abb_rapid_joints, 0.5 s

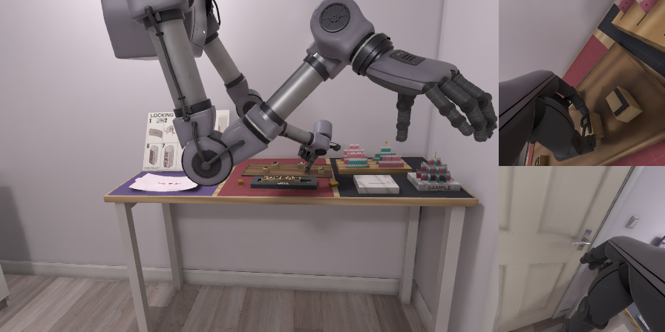R joints 5 0 128 -29 -88 43, 464 -353 354, 32 -3 -95, 60 -76 23, 96, tips 15 -12 123, 26 105 124, 5 106 125, -16 106 122, -40 102 103. L joints 21 12 41 -36 -75 86, 425 514 31, -32 12 -94, -12 -99 -9, 16, tips 14 -24 124, 22 -66 125, 5 -43 69, -11 -40 61, -27 -38 55. Torso joints 697. Base. Camera 178 -827 462, 0 96 -29, 100 -2 -6
T_ROB_R: MoveAbsJ [5.3,-0.1,128.0,-28.8,-88.4,43.5], vmax, fine, tool0;
T_ROB_R: g_MoveTo 96.0;
T_ROB_R: Set_thumb [15.0,-12.0,123.1];
T_ROB_R: Set_index [25.9,105.4,124.4];
T_ROB_R: Set_middle [5.0,106.3,125.3];
T_ROB_R: Set_ring [-16.1,106.2,121.7];
T_ROB_R: Set_little [-39.7,102.0,103.2];
T_ROB_L: MoveAbsJ [21.1,11.6,40.8,-35.7,-74.6,85.7], vmax, fine, tool0;
T_ROB_L: g_MoveTo 16.2;
T_ROB_L: Set_thumb [13.8,-23.7,123.9];
T_ROB_L: Set_index [22.2,-66.5,125.2];
T_ROB_L: Set_middle [5.0,-43.3,68.9];
T_ROB_L: Set_ring [-11.4,-40.2,60.9];
T_ROB_L: Set_little [-27.1,-37.5,55.5];
Set_torso [697.2];
Set_base [0.0,0.0,0.0];

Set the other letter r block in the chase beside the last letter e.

T_ROB_L: MoveAbsJ [19.1,12.0,47.4,-34.5,-78.0,82.7], vmax, fine, tool0;
T_ROB_L: g_MoveTo 1.6;
T_ROB_L: Set_thumb [16.4,-39.2,120.7];
T_ROB_L: Set_index [21.2,-50.5,120.3];
T_ROB_L: Set_middle [5.0,-43.4,64.0];
T_ROB_L: Set_ring [-11.5,-41.5,57.0];
T_ROB_L: Set_little [-27.1,-38.5,52.2];
